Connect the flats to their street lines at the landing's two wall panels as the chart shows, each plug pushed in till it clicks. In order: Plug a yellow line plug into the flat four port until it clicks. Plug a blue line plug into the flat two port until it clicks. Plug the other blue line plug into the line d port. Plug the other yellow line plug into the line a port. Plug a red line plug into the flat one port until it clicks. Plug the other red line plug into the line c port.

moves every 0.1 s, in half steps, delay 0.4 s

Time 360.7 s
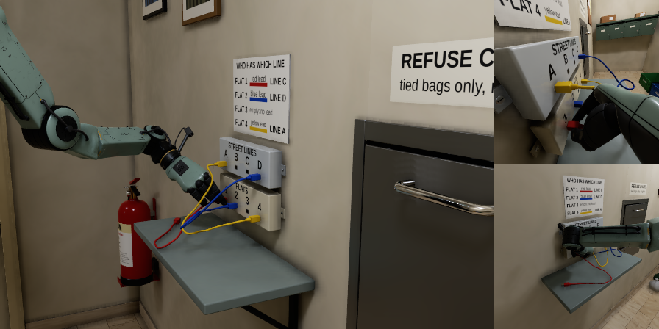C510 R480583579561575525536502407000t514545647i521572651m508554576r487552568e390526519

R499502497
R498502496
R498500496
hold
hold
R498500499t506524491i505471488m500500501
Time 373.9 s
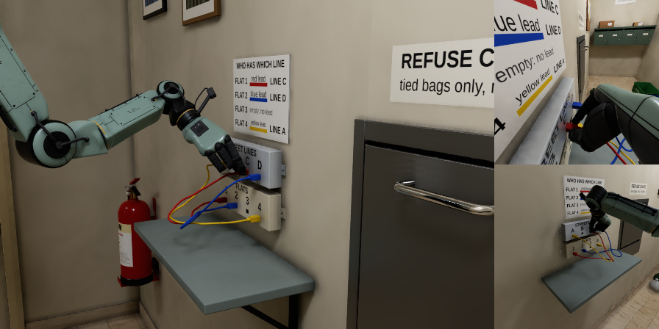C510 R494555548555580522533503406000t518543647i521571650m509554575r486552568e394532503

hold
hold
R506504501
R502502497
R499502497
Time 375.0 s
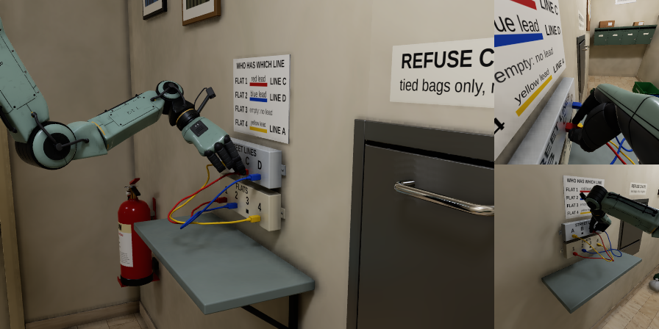C510 R494555548556580522533503406001t519542647i521571650m509554575r486552568e392533502

Rt502526490
Rt501513496i500487495
Rt501500500i501500500
Rt501499500i501501500
hold
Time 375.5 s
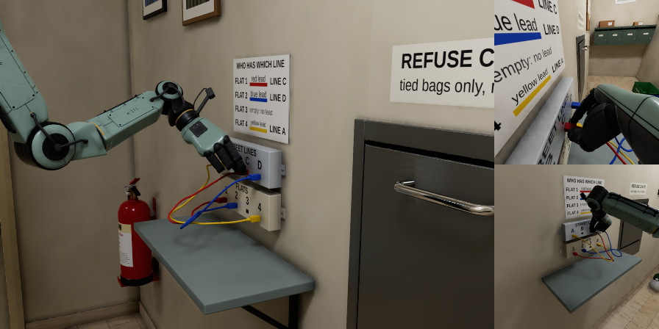C510 R494555548555580522533503406001t520542648i525571650m509554575r486552568e392533502

Rt500500499i500500499
Rt500499500i500501500
Rt500495500i499505500m500500502r500499501
R500500500t500493500i497507500m500499507r500498505
Rt499494501i496506500m499498510r500499506
Ri496503500m499498509r501499506
Rm499500507r501499506
Rm500500503r501499505
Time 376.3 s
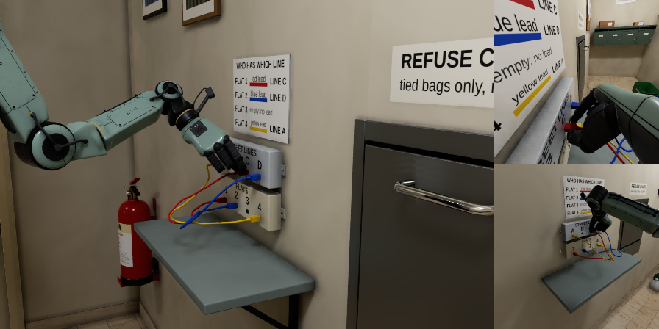C510 R494555547556580522533503406008t520537648i525575650m509554576r486551568e392533502

Ri499500500m500500503r500499504
Rm500500502
Rm500501502
Rm500501501r500500501
hold
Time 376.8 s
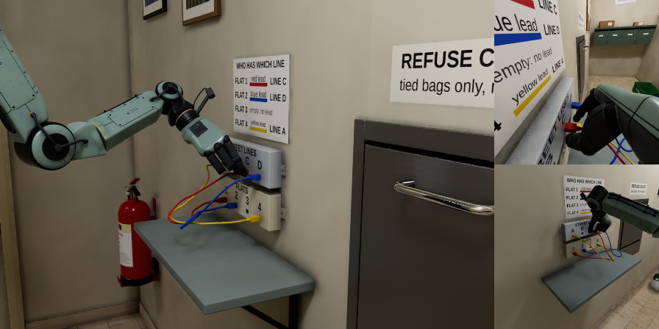C510 R494555548556580522533503406014t519532649i521580650m508552588r487549578e392533502

hold
R490488494
R477474489
R455458478
R435450469
R423454462
R418462458
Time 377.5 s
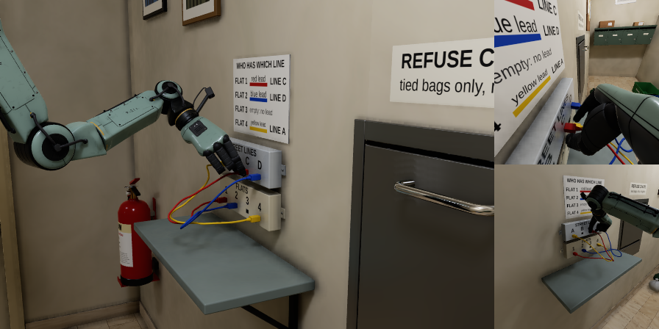C510 R492553547555580522533503406015t519532649i520580650m508552590r487549580e391534501

R426470464
R441476470
R458484480
R475490488
R489494496
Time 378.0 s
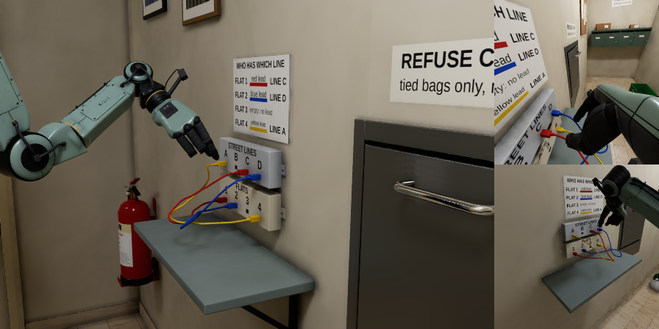C510 R473541537556580523534503406015t519532649i520580650m508552590r487549580e380539492

hold
hold
hold
hold
hold
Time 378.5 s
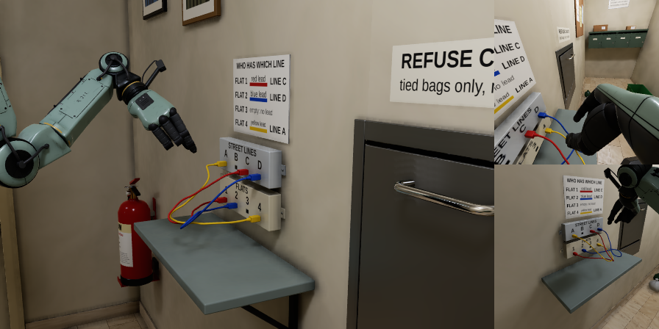C510 R464537533556580522533503406015t519532649i520580650m508552590r487549580e377540490

hold
hold
hold
hold
hold
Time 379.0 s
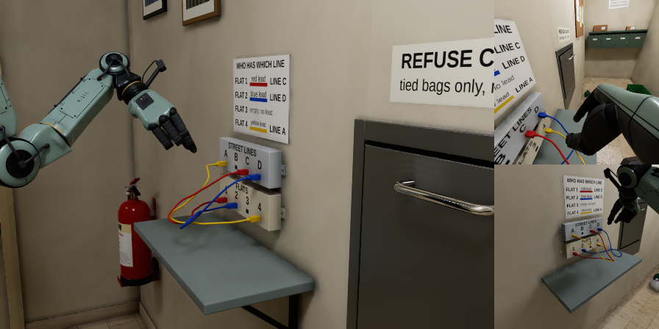C510 R464538533556580522533503406015t519532649i520580650m508552590r487549580e377540490

hold
hold
hold
hold
hold
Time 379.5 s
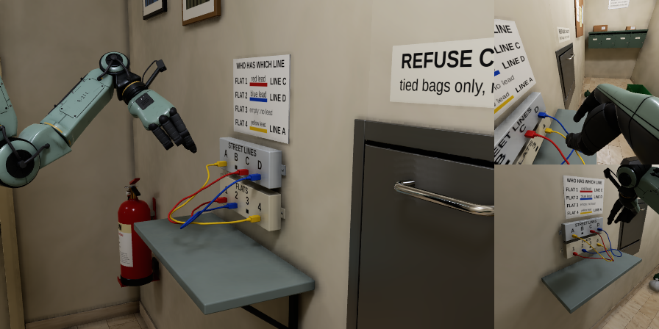C510 R465538533556580522533503406015t519532649i520580650m508552590r487549580e377540490

done
